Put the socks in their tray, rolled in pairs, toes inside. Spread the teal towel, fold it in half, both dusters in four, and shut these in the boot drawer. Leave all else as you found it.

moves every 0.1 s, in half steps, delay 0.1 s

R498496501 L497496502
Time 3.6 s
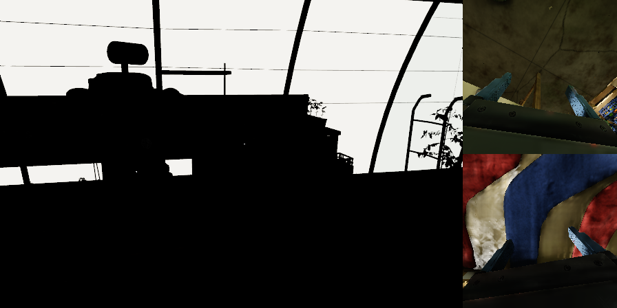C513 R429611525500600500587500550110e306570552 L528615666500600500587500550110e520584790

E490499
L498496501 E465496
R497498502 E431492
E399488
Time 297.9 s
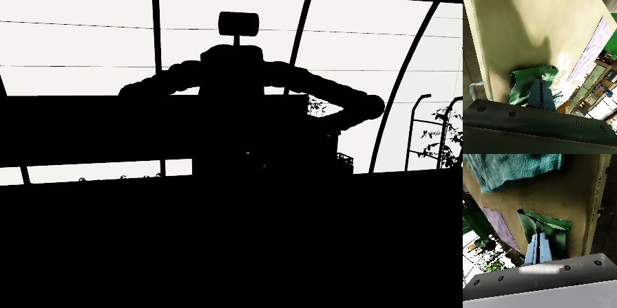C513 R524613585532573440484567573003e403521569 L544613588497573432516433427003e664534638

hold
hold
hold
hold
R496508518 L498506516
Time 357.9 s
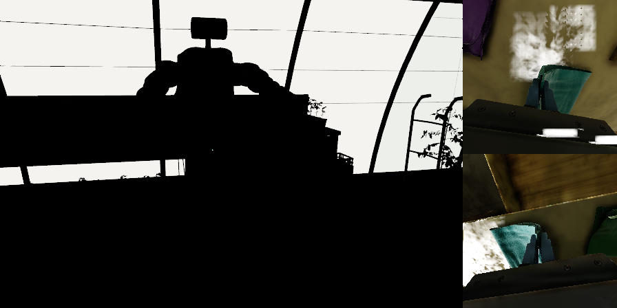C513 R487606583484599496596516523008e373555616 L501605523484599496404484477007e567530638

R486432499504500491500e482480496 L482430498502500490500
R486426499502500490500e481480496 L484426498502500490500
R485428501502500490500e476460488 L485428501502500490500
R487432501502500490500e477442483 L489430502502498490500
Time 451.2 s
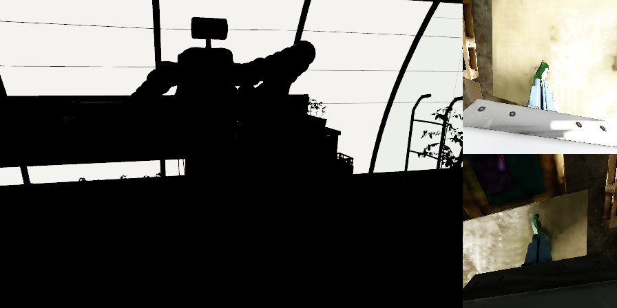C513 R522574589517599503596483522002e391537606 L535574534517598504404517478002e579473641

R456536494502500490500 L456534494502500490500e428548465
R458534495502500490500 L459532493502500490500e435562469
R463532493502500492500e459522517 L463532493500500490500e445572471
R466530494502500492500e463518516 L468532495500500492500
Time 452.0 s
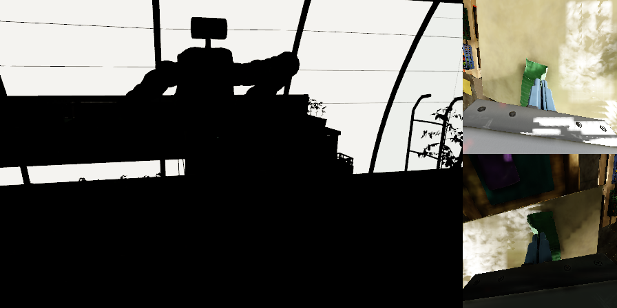C513 R506589585528596506593471521002e370546613 L518589530529595507407530479002e560486632

R468526495502502492500 L468526495499500494500
R470528495501500494500 L468528497499500494500
R468526495501500494500 L468526497501502494500e425554485
R468526495501500494500 L468526497501502494500
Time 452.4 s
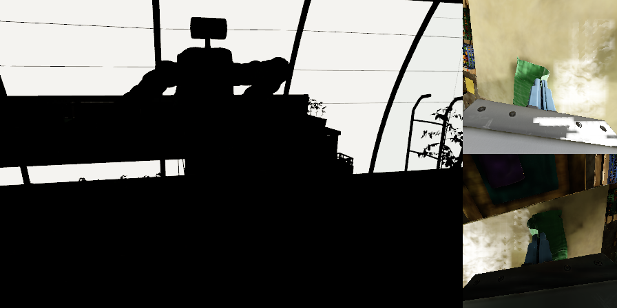C513 R499595583533594507592466521002e361550618 L511595529533594508408534479002e550492629

R464528494 L466528496501500494500e425568489
R464526494501500496500 L464526494499500494500e432582493
R464526494501500494500 L464526494499500494500e427580496
R464528494501500494500 L466528496e421568496
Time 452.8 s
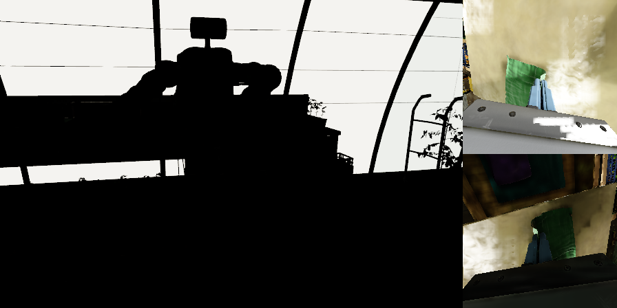C513 R490602582537593508590462520002e352553623 L502602527538592508410538480002e538503627

R464524494 L464524496501500496500e410568498
R464522496501500496500 L468520497501500496500e414572501
R478514497 L479514501501500496500e431564505
L495502503e452544503
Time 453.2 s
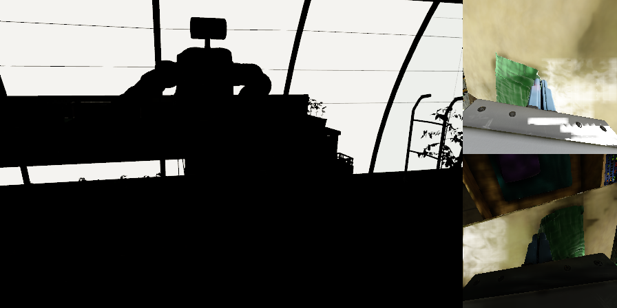C513 R483607580539591509589460520002e347554626 L496607525540591509411541480002e530508627

hold
hold
hold
hold
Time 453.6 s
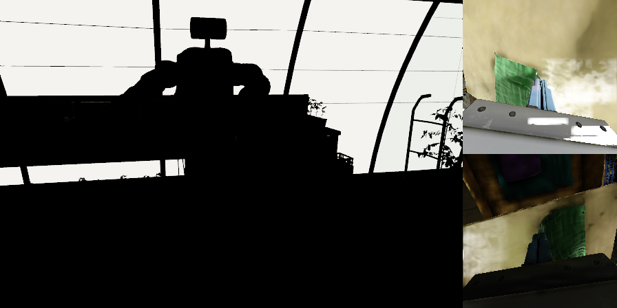C513 R483607580539591509589460520002e346554627 L496607525540591509411541480002e528510627

R501496504
hold
R503496505
hold
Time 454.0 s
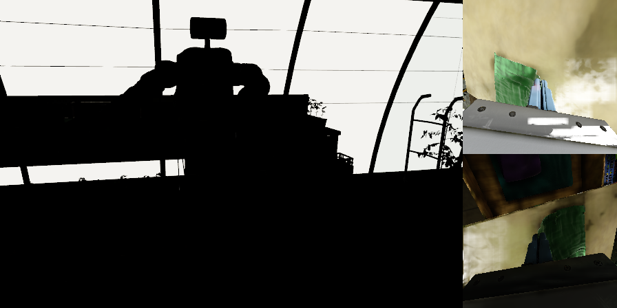C513 R483607580540591509589459520002e346554627 L495607525540591509411541480002e528510627

hold
hold
R507492504496500509500 L509492504498500510500
R515486506494500519500 L517488506496500519500
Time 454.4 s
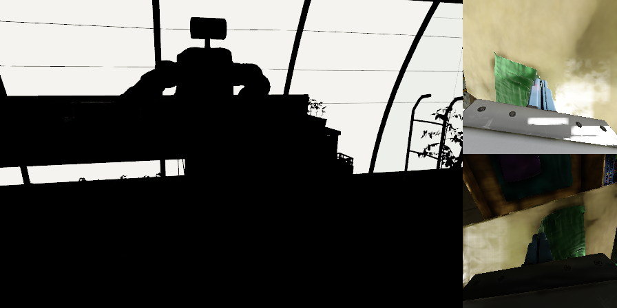C513 R483607580539592509589460520002e346554627 L495607525539591509411541480002e528510627

R525484508494500525500 L527486508494500525500
R526488510494500525500 L524488510494500527500
R523490509494502525500 L523490509494500525500
R521492509494500525500e561480467 L521490509494500525500e547512509
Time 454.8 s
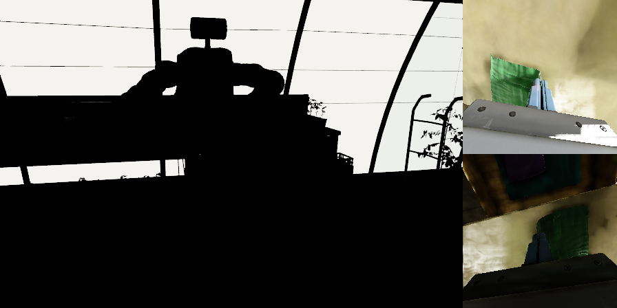C513 R488605582523597504595477522002e355551621 L500605526523597505405523479002e544506628

R521494507494500525500 L523494509494500525500
R524496510494500525500 L524494510494500527500
R528496511494500527500 L526498510494500527500
R531496509494500527500 L530494511494500527500
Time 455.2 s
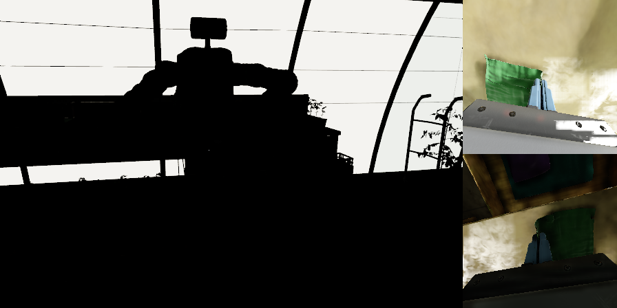C513 R492605583505600501597495522002e366547615 L505605528505600501403505478002e560505631

R528496511494500527500 L530494511494500525500
R528496511494500525500 L530496513494500525500e547532521
R528496511494500525500 L526496512494500525500e542534522
R528496513494500525500 L526494510494500525500e540540523
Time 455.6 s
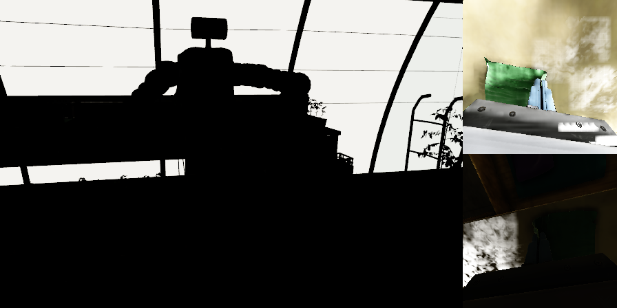C513 R499605585483598496596517522002e384543609 L512605530484599496404483478002e579509639

R528496511495500523500 L528496511494500525500e538544523
R530498511495500521500e578472483 L530498511495500523500e532542522
R530502511495500521500e581456479 L530502511495500521500
R531500509495500521500e585446480 L530502511495500521500
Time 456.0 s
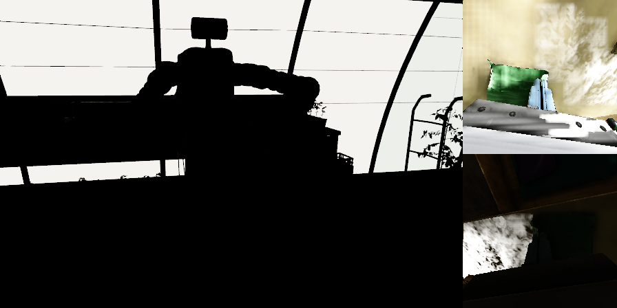C513 R505605587469595493592532521002e395540607 L517605531469595493407468479002e588513644

R528508513495500521500e585454487 L528508513495500521500
R528508511495500521500e586454491 L528508511495500521500
R528508511496500519500e594458495 L528510511496500519500
R528510511496500519500e590462500 L526510510496500519500
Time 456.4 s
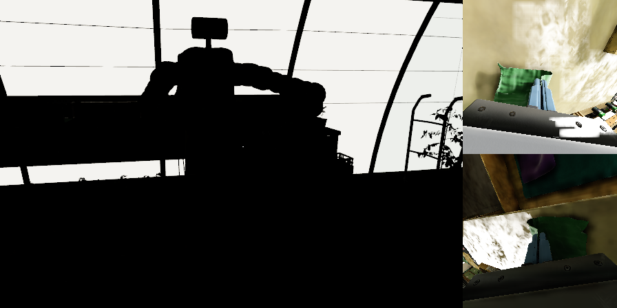C513 R512607589453587489585549519002e416526603 L525607533453588490414452481002e599521652

R528512511496500518500e591468504 L526512510496500519500
R528514511496500516500e592472509 L528514511496500518500
R528518511496500516500e589476514 L528518511496500516500
R528520511496500516500e592484519 L526520510496500516500
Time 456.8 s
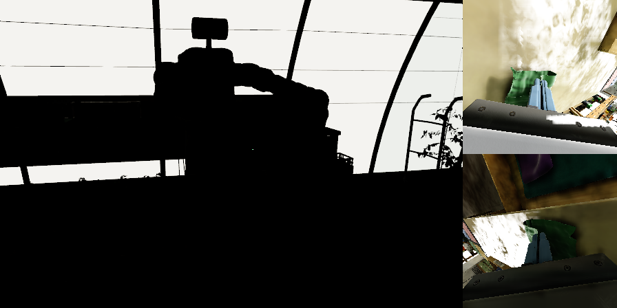C513 R518611590443581487579558518002e429519603 L530610535444582488420442482002e603528656

R528524511496500516500e593492523 L528524511496498516500
R527524508497500514500e584508525 L526524510495498513500
R517514506 L515514507496500509500
hold
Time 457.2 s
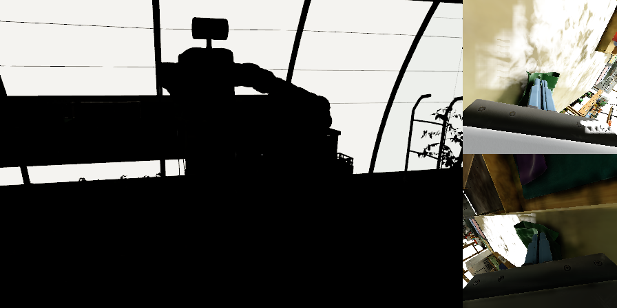C513 R524616592435574486572567516002e446516607 L536616537436575485427434483002e606536662

R495496503498500500500
R495496503 L496494501
hold
hold
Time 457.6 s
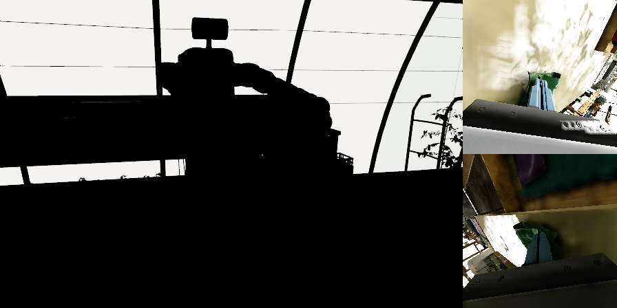C513 R524616592435574485573567516002e447516607 L537616537435574485427433484002e607537663

hold
R498498502
hold
R496498501
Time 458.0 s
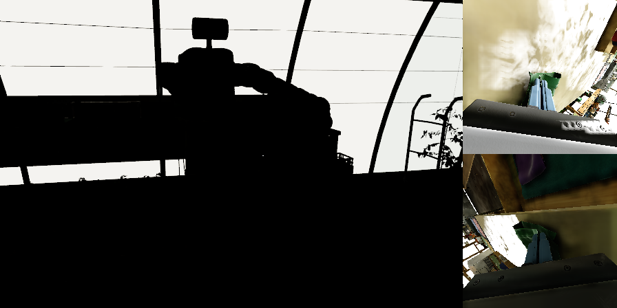C513 R524616592435574485572567516002e447516607 L537616537435574485427433484002e607537663

hold
hold
hold
R496492501 L492492500
R493488503 L484488498
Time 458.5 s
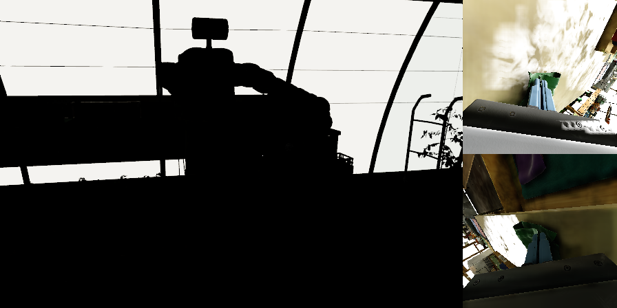C513 R524616592435574485572567516002e447516607 L536616537435574485427433484002e607537662

R491494502 L480492497
R492502500500500500513 L484502498500500500513
R494504501 L490504500
hold
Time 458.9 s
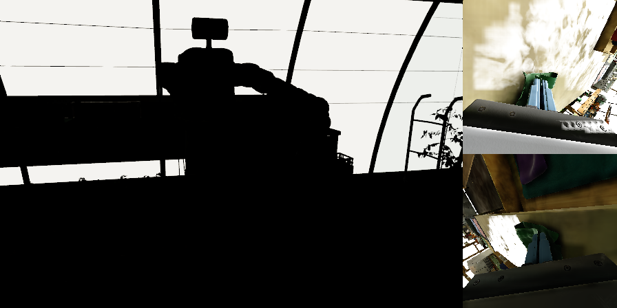C513 R523616592435574485573567516004e446516607 L534616536435574485427433484014e605537661

hold
R498496502500500500515 L497496503500500500515
hold
hold
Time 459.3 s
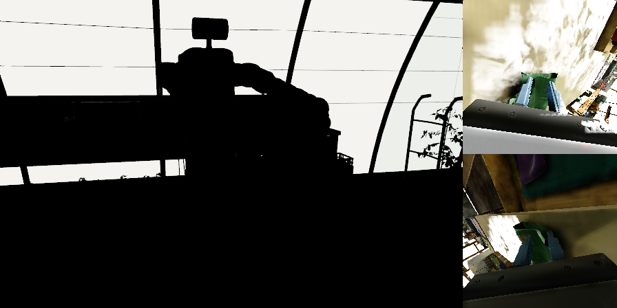C513 R523616592435574485572567516030e446516607 L534616536435574485428433484030e605538661

hold
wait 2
L499494504
hold
L498494502
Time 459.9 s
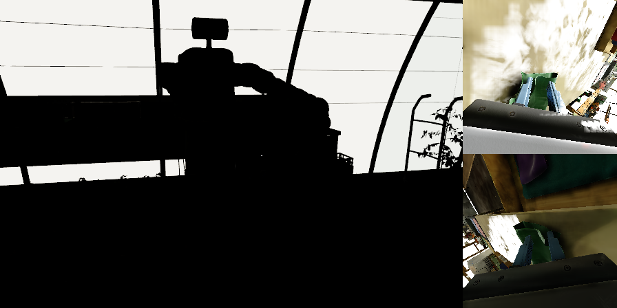C513 R523616592435574485572567516030e446516607 L534616536435574485428433484030e605537662

hold
hold
R513484505 L509484504
R529472509 L521472507
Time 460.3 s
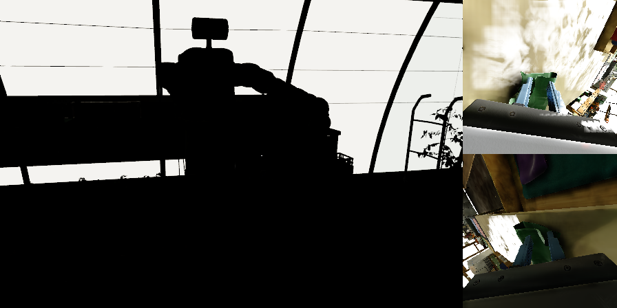C513 R523616592434574485572567516030e446516607 L533616536435574485428433484030e605537661

R534466512 L529464509e501486496
R526470510 L524468510e497490493
R515470506e531488509 L521468507
R508470502500498498500e525478506 L517472506500498498500
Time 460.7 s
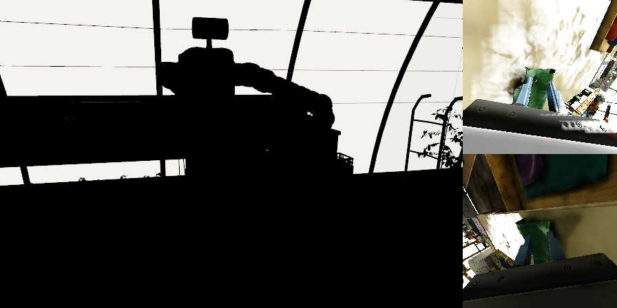C513 R530610593434574485572567516030e452512608 L540609538435574485428433484030e610533664

R500470498502490492500e498474498 L518472504506490493500
R494472492506480485500e472478489 L518474504511480486500
R485472484507476479500e451478483 L518472504512474482500
R477472476507476479503 L518472504512474482503
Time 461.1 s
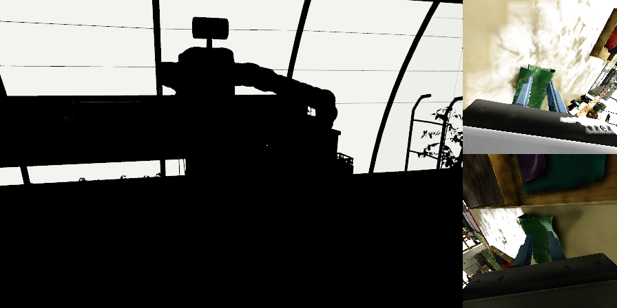C513 R529604591444580480576560527030e445504605 L544604538443580482425440471030e614524665

R473474473507476479500 L520476503512474482500
R472474469505474479500 L520474501512474482500
R468476468505474479500 L516478502512474482500
R466478468506474481500 L514480503514474483500
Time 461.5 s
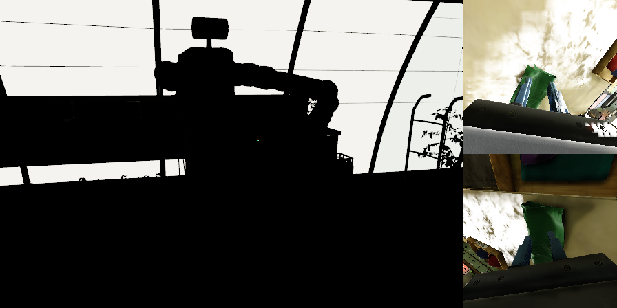C513 R524599585461589475577546544033e428499601 L549600538457588480426453451033e615514664

R467480466506476481500 L510482502514474483500
R469484464507476479500e430496492 L508484502512474482500e470468469
R469488464506474481500 L504486501513476487500e468476470
R471490467507472487500 L502486500515476495500e469492474
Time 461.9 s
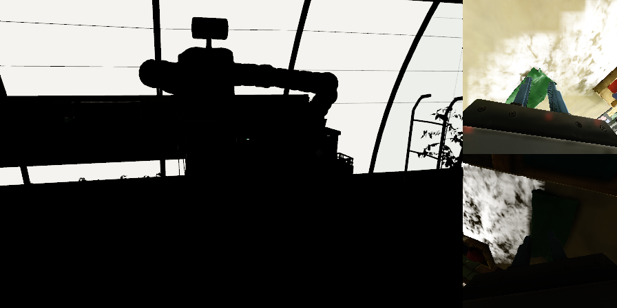C513 R518597578477594474574534558033e415496599 L551598538470594482432465436033e614507661

R473492467509472490500 L502490502515474497500
R473494465509474488500 L502490500515474497500
R472494463509474488500 L500488500515474497500
R470492460509472488503 L498488500515474499503
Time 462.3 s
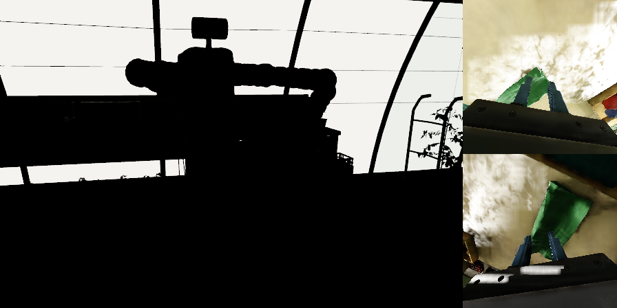C513 R513596570490597476563524573033e402496599 L551596538474596487445475421033e611503658

R469492458509472488500 L498490500515474499500
R470494460507474487500 L498492500515476497500
R471492456507472487500 L498492498515476497500e458508468
R469494454509472488500 L498492498515474499500e458506468
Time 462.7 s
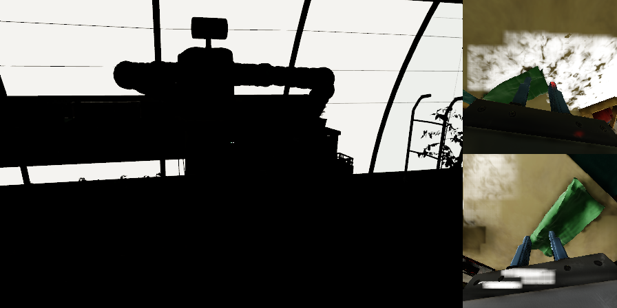C513 R507595561503598482549514586036e389498600 L551595537477597493460485409036e608501656

R468496454509472488500 L498492498515474499500
R469496454509474488500 L498492498515474497500
R468494450509472488500 L497494497515474497500
R471494454507474487500e489530504 L497494497513478499500
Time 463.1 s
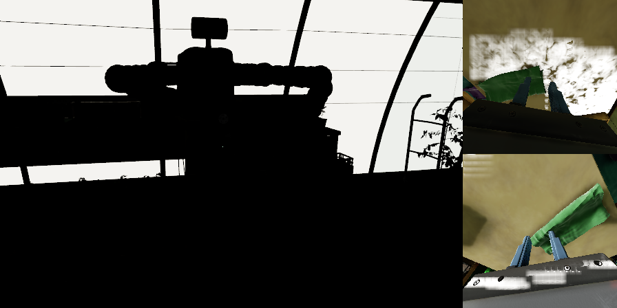C513 R501594551515598491531504595036e380502602 L551594536479598500479495402036e603499652

R480496471504484493500 L500496500509486498500
L500496502502494498500
L499496504
hold
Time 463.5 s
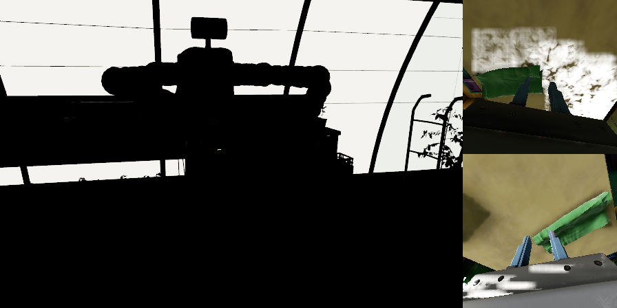C513 R497594545520598495521500598036e376504602 L551594536480598503488500401036e601499651

hold
hold
hold
R500498502 L500498502
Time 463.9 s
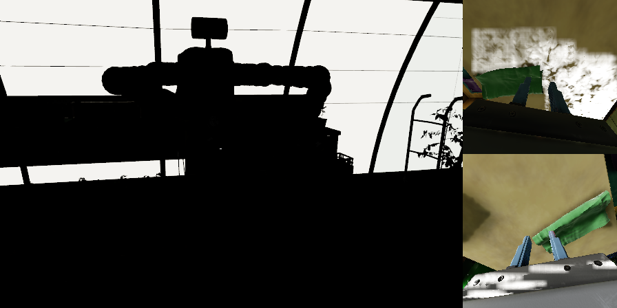C513 R497594545520598495521501598036e376504602 L551594536480598503488500401036e601499651

hold
hold
hold
R498496500500496500500 L499498506498514498500
R495496495500492500500 L496502509497526497500
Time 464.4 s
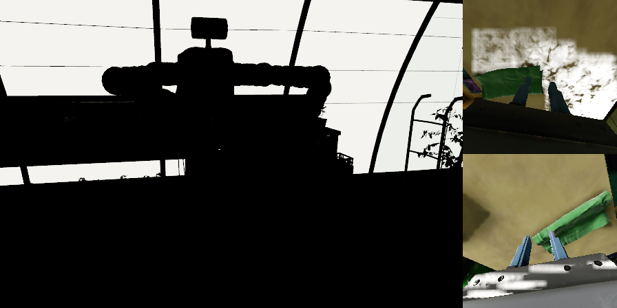C513 R498594545520598495521501598036e376504602 L551594536480598503488500401036e601500651

R492496492500492500500 L493504511497532497500e473516484
R492498492500492500500 L493506513497534497497
R492498490500492500500 L491506510495532495500
R490496490500490500500 L493512513495532495500
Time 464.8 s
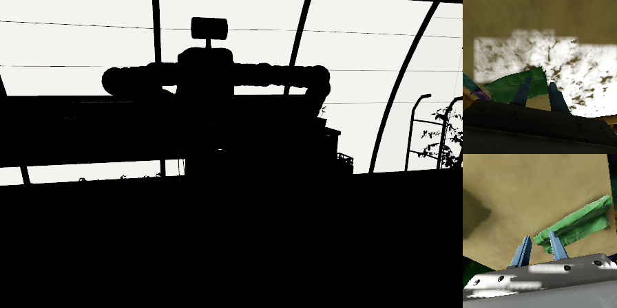C513 R496594543520598497515500599036e376505602 L550596538483598505464498407036e600500650

R490496490500490500500 L493514513495532495500
R490498490500492500500 L493516515497532497500
R491498488500492500500 L491516512497532497500e474520486
R491496488500492500500 L491518512495532497500
